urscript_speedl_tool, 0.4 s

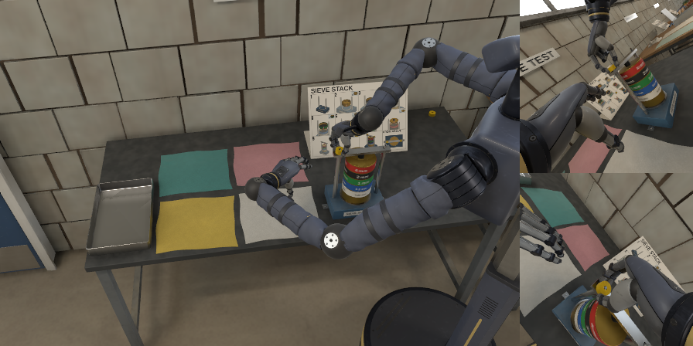R 242 1039 1198, 0 100 0, -48 0 88, 21, tips 15 26 124, 24 62 125, 7 63 125, -10 43 56, -22 42 51. L 102 1102 1119, 38 82 43, -54 58 -61, 96, tips 15 12 123, 21 -106 124, 4 -106 125, -13 -107 122, -28 -104 102. Base. Camera 1324, -2 69 72, 100 3 0

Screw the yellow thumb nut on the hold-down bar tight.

speedl(in_tool([0.000, 0.000, 0.000, 0.00, 0.00, 0.00]), a=5) # right
rq_move(177) # right
set_thumb([-0.006, -0.052, 0.011]) # right
set_index([0.005, 0.029, 0.006]) # right
set_middle([0.002, 0.033, 0.008]) # right
set_ring([0.000, 0.000, 0.000]) # right
set_little([0.000, 0.000, 0.000]) # right
speedl(in_tool([0.000, 0.000, 0.000, 0.00, 0.00, 0.00]), a=5) # left
rq_move(0) # left
set_thumb([0.000, 0.000, 0.000]) # left
set_index([0.000, 0.000, 0.000]) # left
set_middle([0.000, 0.000, 0.000]) # left
set_ring([0.000, 0.000, 0.000]) # left
set_little([0.000, 0.000, 0.000]) # left
set_base([0.000, 0.000, 0.000])
